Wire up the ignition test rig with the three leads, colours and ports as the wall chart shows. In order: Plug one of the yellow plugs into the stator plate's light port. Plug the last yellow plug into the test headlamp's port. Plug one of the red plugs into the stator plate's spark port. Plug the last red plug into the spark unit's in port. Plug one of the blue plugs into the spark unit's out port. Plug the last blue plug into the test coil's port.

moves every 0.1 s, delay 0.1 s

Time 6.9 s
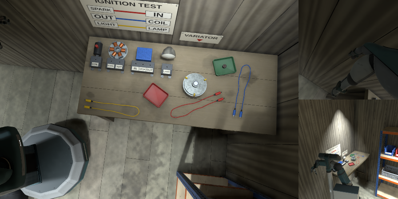C579 R327751374499600500512500599096t515488623i521606624m504606625e318689258

hold
Rm500498500
Ri498500500m500481499
Ri496500500m500456485
Ri495500500m501445462
Rm502460457
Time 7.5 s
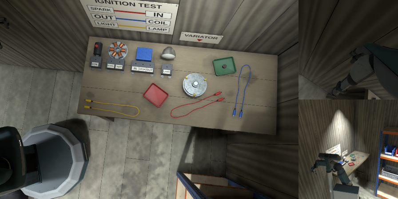C579 R327751374499600500512500599085t515488623i518605624m504571617e318689258

Ri498500500m502483469
Rm501496487
Rm500499494
Rm500500496
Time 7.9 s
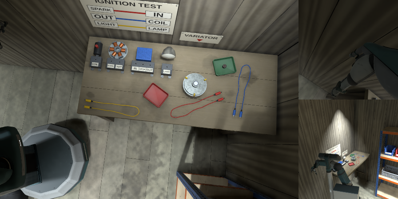C579 R327751374499600500512500599072t515488623i516605624m506544578e318689258

B501500497
B504500491
Rm500500499 B507500481
R502500500 B511500470
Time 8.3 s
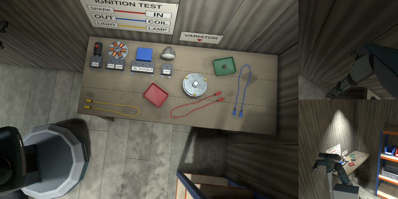C579 R330751374499600500514500599072t515488623i516605624m506544575e319689258

B515499460
B519499452
B522499446
R500500499 B524499439
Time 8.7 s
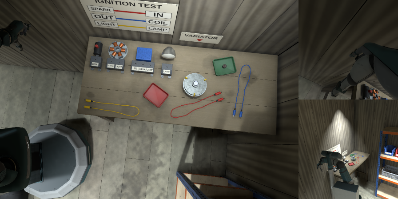C579 R357751370499600500526500597072t515488623i516605624m506544574e329689256

R501500499 B526498432
B528498426
B530498423
B531498421
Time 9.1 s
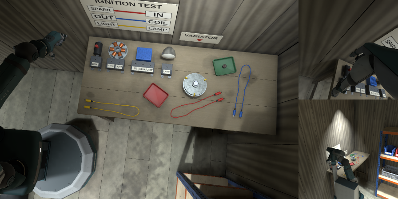C579 R399751357499600500545500589072t515488623i516605624m506544574e347689251

B532497418
R501499499 B533497417
B532497418
B531498421
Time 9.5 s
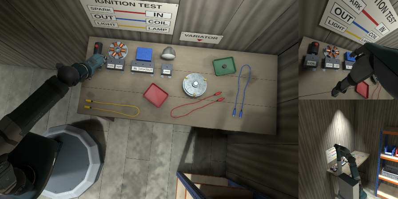C579 R444751330499600500566500575072t515488623i516605624m506544574e368689240

B530498424
B529498427
R500500499 B527498431
R499500500 B524498438
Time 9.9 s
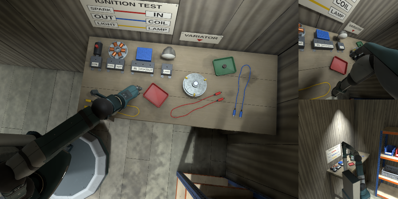C579 R478751296500600500581500559072t515488623i516605624m506544574e385689225

B521498446
B518499454
B515499462
R499499500 B511499471
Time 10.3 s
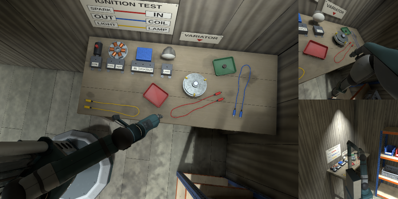C579 R497751269500600501589500546072t515488623i516605624m506544574e394689212

R499499501 B508499479
B504499489
R500500501 B503499499
B505499509
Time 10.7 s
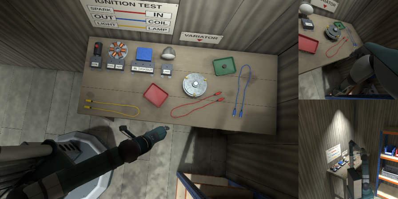C579 R502751259500600501591500541072t515488623i516605624m506544574e397689207

B511499519
B517500530
R500500500 B522500541
R499500501 B527501551
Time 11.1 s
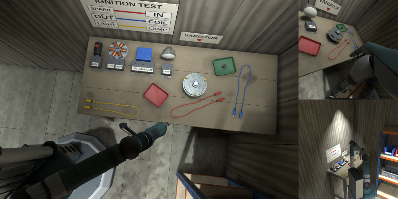C579 R502750264500600501589500546072t515488623i516605624m506544574e400689206

B532501559
R500500500 B536502567
B539503574
R499500501 B542503580
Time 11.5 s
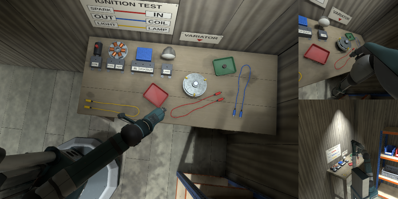C579 R500750279499600501580500560072t515488623i516605624m506544574e409689205

B545504582
B547504585
B548504586
B549504586
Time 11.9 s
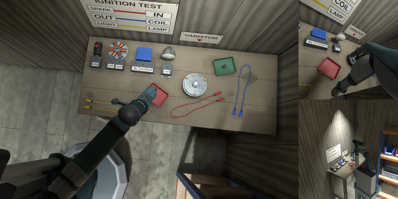C579 R491751303499600501561500579072t515488623i516605624m506544574e424689207

B549505585
B548505584
B545504579
B543504573
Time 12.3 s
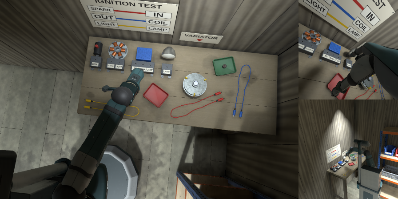C579 R479751319499600500542500591072t515488623i516605624m506544574e433689210

B540504568
B537503562
B533503554
R500500500 B529503547
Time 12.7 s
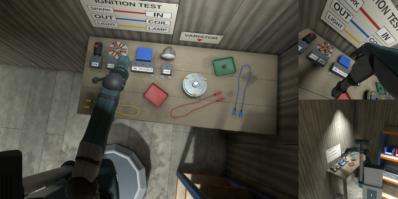C579 R466751332499600500523500597072t515488623i516605624m506544574e443689216

R500500500 B523502538
B518502527
R500499499 B512502520
B507501512
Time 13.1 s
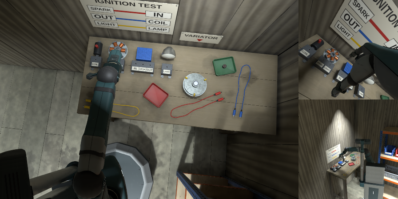C579 R458751338499600500513500599072t515488623i516605624m506544574e448689221

R501500500
hold
hold
hold
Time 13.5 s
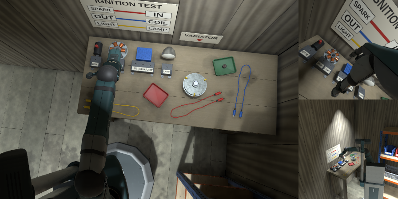C579 R458751338499600500512500599072t515488623i516605624m506544574e450689221

hold
hold
hold
hold
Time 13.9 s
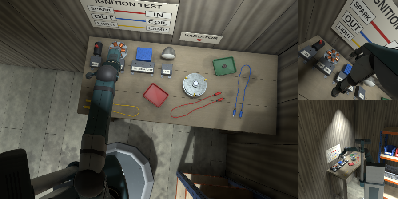C579 R458751338499600500511500599072t515488623i516605624m506544574e449689221

hold
R500499500 B500500500
R500495500e500495500
R500490500e500489500
R500484499e500484500
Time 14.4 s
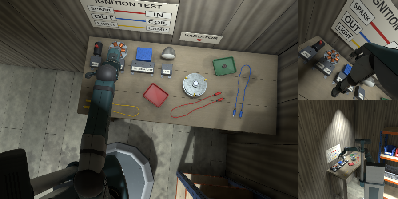C579 R458749338499600500511500599072t515488623i516605624m506544574e449688221

R500480499e500481500
R500475500e500479500
R500474500e500478500
R500476500e500478500
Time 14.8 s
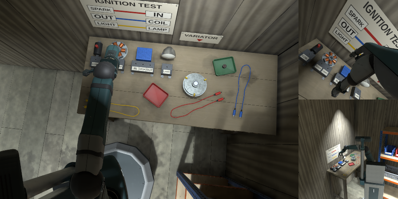C579 R458740338499600500511500599072t515488623i516605624m506544574e449680221

R500478500e500478500
R500479500e500478500
R500478500e500478500
R500478499e500478500
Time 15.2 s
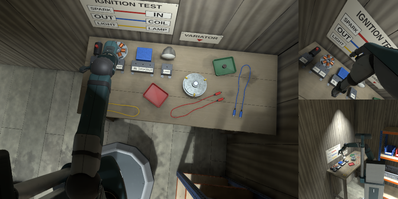C579 R458730338499600500511500599072t515488623i516605624m506544574e449671221

R500478499e500478500
R500478500e500479500
R500479500e500479500
R500480500e500479500
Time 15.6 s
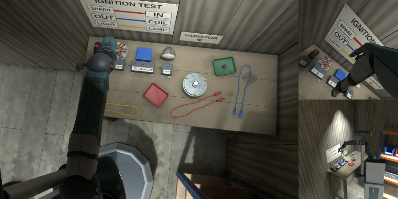C579 R458721338499600500511500599072t515488623i516605624m506544574e449662221

R500478500e500479500
R500479500e500479500
R500479500e500479500
R500480500e500479500
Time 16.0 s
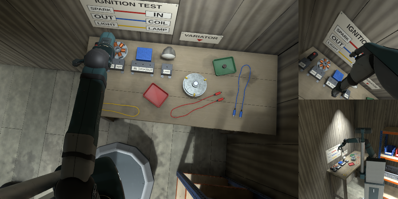C579 R458711338499600500511500599072t515488623i516605624m506544574e449650221

R500479499e500479500
R500480499e500479500
R500482500e500479500
R500487500e500481501
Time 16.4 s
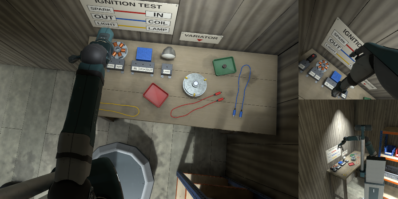C579 R458703338499600500511500599072t515488623i516605624m506544574e449644221

R500493500e500489500
hold
hold
hold
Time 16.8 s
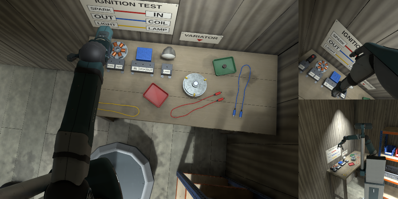C579 R458701338499600500511500599072t515488623i516605624m506544574e449639222

hold
hold
R495515493501503503500t500511501i500489501
R489531486503506505500
R483542480505508508500t500513500i500487499
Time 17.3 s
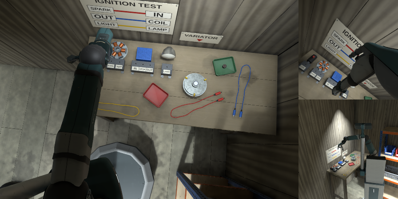C579 R456705337497600501514499599062t515494624i516598625m506544574e449638221

R481548477505509509500t500510497i499487489
R480551476505509510500t500511490i500485483
R480552477505509510500t501512483i501489485
R480552477504508510500t501509486i502490493
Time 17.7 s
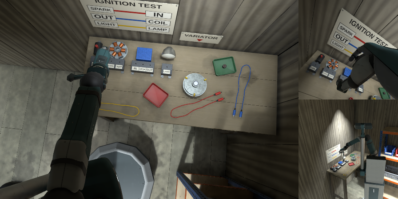C579 R448726327484598510527495596037t516509618i515579611m506544574e447636215

R480553477504508510500t501511491i502490498
R480553478504508511500t501511497i501495500
R480553478504507511500t500507499i500495500
R481553478504507510500t500502500
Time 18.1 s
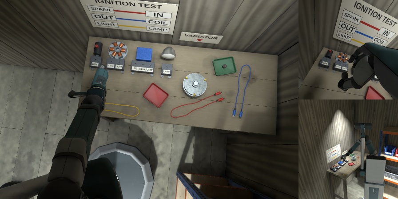C579 R439748318471594519540494592019t517523606i517570608m506544574e446637219

R481553478504506511500
R481554479504506511500t500502500
R481554480503506511500t500503500
R482555480503505511500t500503499i501496499m500500499
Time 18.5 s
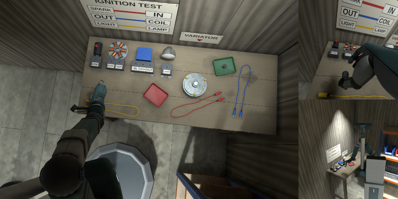C579 R431771309459587527549496587015t517525607i517567608m506544574e443645232

R484553482503504510500t500502500i500499500m500500501
R488544486502503507500i500501500m500500501
R493532492501502504500
R497517496501501502500i500501500
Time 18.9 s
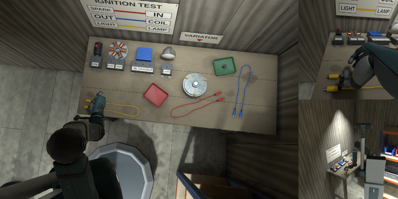C579 R425791303450581532554500584013t517527607i517566608m506544575e439661249

R499506499
hold
hold
R491502503499497499500
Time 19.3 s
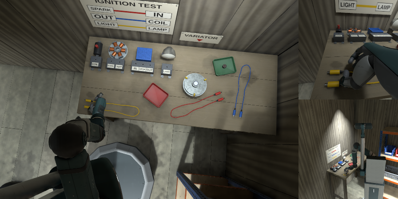C579 R424794302449580533554500584013t517527607i517567608m506544575e438666253

R483505506498494497500
R481507507498494497500
R485508506499495498500
R491510503
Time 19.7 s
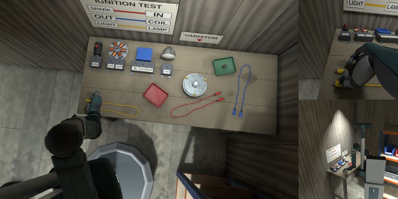C579 R418796304450582527548500588013t517527607i518567608m506544575e435667253

R496510502500498499500
R499507505
R501503510500501500500
R503503513
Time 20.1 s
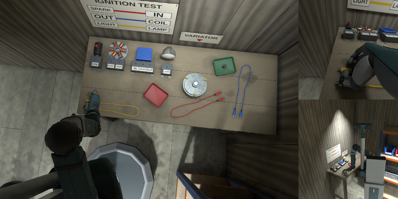C579 R416799306450583526546500589013t518527606i518567608m506544575e433670255

R503505515
R503508508
R502508500
R501504498
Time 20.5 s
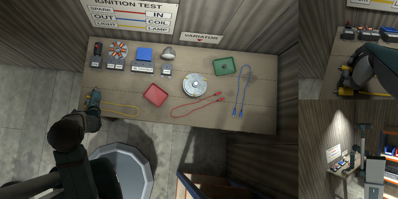C579 R417802311450583526547500588013t517527606i518567608m506544575e434673256

Rt499499500
hold
hold
Rm500500499
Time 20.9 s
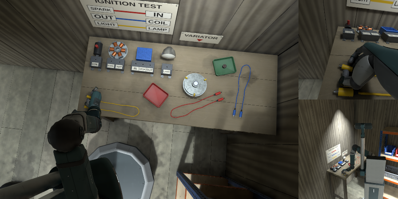C579 R417802311450583527547500588013t518527606i518567607m506544575e434673257

R500503498t498499501i499500501
R500502498
hold
R500501499t499504500i500495500
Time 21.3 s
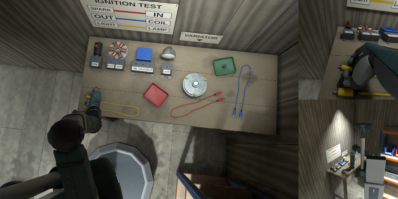C579 R417802310450583527547499588013t518527606i517567608m506544574e434673257

Rt500504500m500500501
Rt500504500i501495500
Rt500503500i501495500
Rt499498500i500495500
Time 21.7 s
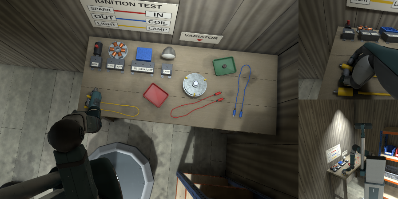C579 R417802310450583527547500588007t518531606i518562608m506543574e434673256

Rt499497500i500495500
Ri500495500
R500501499i501495500
Ri501495500
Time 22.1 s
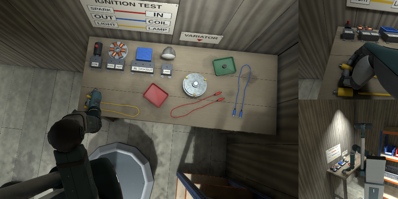C579 R417802310450583527547500588005t518529606i519556608m506543574e434673256

Ri500500499
Rt501510497i502492495m500500498
Rt502520491i504484488m500500497
Rt503526486i504479483m500500497
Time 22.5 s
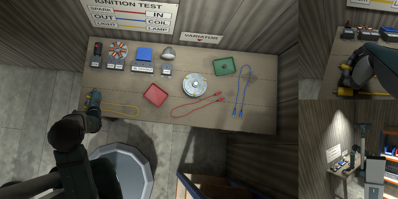C579 R417802310450583527547500588003t518531606i521554607m506544573e434673256

Ri503478482m500500497
R500499500t503525484i506475480m500500497
R500496500t503525483i506475479m500500497
R500492500m500500497
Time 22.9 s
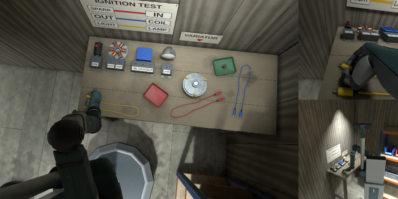C579 R417802310450583527547500588001t518533607i519555609m506544569e434673256

R500487499t503521485i506477481m500500497
R500488499t502517489i505480485m500500497
R500494500t501513491i504483488m500500497
Rt501510493i503485490m500500497
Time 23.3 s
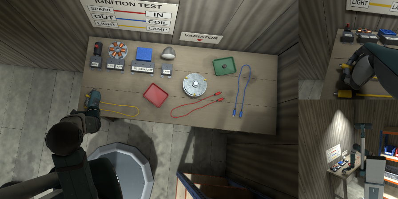C579 R417797310450583527547500588001t518534607i519555609m506544566e434669254

Rm500500497
hold
Rm500501499
hold
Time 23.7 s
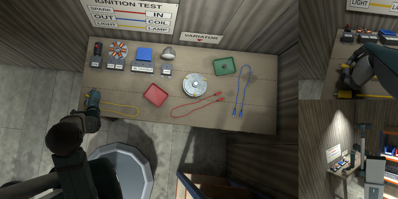C579 R417797310450583527547500588001t518534607i519555609m506544562e434669254

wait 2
R501484501500499499500
R503468504501497496500
R509457510504493490500
R513456516506490485500
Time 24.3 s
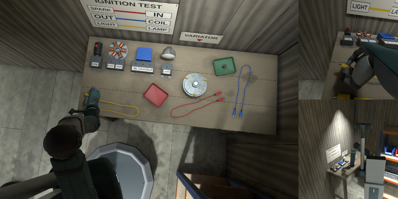C579 R417791311452584526545498589001t518534607i519555609m506545562e435663250

R516462520506487481500
R517470522506486478500
R518477523507486477500t501512493i503484489
R518483522507486477500
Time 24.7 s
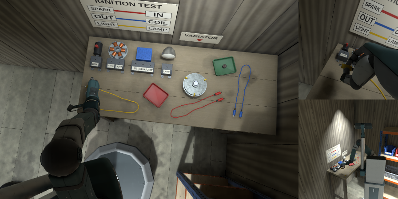C579 R424775319471592527526480595001t518533607i519555609m506545562e439653242

R517487522506486477500t501514491i504482487
R518490522506487477500t502517489i505480484
R518493521506487477500t502520487i506478482
R517496521506487476500t502522485i506476480
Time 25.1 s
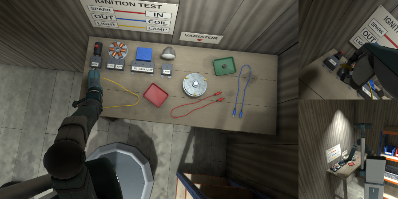C579 R433769329496594533497467594001t518534607i519555609m506545562e442652241

R517498521505487476500t503524483i507474477
R518499520505488476500
R518502520505488476500
R518504520505488475500
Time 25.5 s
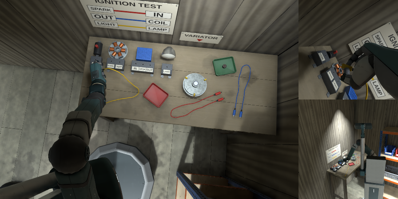C579 R441768338522588541468466588001t518534607i518555609m506545562e444655244

R518506520505489475500
R518509520505489475500
R518512521505489475500
R517517520504490475500t502521485i506476479
